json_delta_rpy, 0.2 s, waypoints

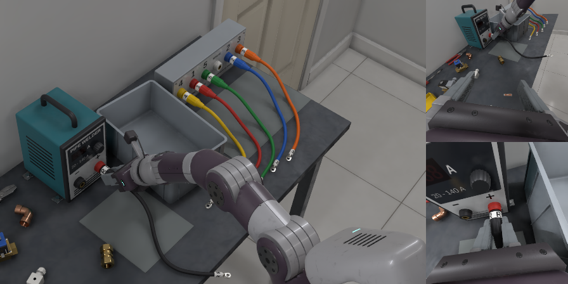R 671 -279 61, 73 8 -68, 4 -100 -7, 24. L 393 76 182, 55 -67 -50, -84 -45 -31, 94. Camera -108 443 1343, 38 -56 -73, -76 -64 9

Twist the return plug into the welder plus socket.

{"right": {"position": {"x": -0.5, "y": 0.9, "z": -1.6}, "rotation": {"roll": 4.1, "pitch": -0.1, "yaw": -0.1}, "grip": 0.00}, "left": {"position": {"x": 1.1, "y": 0.3, "z": -0.4}, "rotation": {"roll": 0.0, "pitch": 0.1, "yaw": 0.0}}}
